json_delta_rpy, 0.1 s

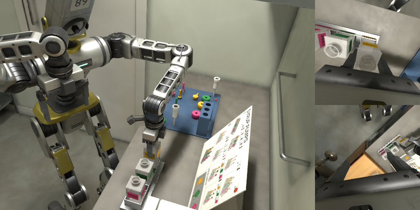R 364 -175 404, 0 0 -100, 0 100 0, 110. L 441 101 124, 0 0 -100, -50 87 0, 54. Base. Camera 1006 -431 920, -58 55 -60, 67 74 5

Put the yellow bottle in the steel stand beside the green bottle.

{"left": {"position": {"x": 0.4, "y": 0.1, "z": -8.2}, "grip": 0.40}}
